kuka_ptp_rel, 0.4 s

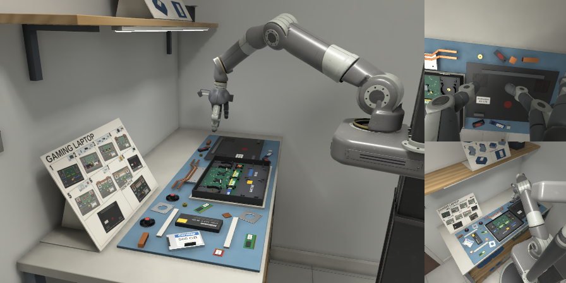R joints 6 58 -27 65 11 70 17, 738 -238 153, 8 2 -100, 30 -95 0, 52, tips 0 -44 176, 30 125 157, 0 31 178, -30 125 157. Torso joints 873. Base. Camera 40 1160 593, 43 -84 -32, -89 -46 2

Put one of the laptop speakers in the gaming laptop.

PTP_REL {A1 -2.27, A2 13.39, A3 -7.52, A4 -14.16, A5 7.07, A6 1.28, A7 35.57}
GRIP(13.0)
SET_thumb({thumb_x 0.0, thumb_y 10.9, thumb_z -2.7})
SET_index({index_x 0.0, index_y -2.8, index_z 2.6})
SET_middle({middle_x 0.0, middle_y -13.1, middle_z -4.6})
SET_ring({ring_x 0.0, ring_y -2.1, ring_z 2.1})
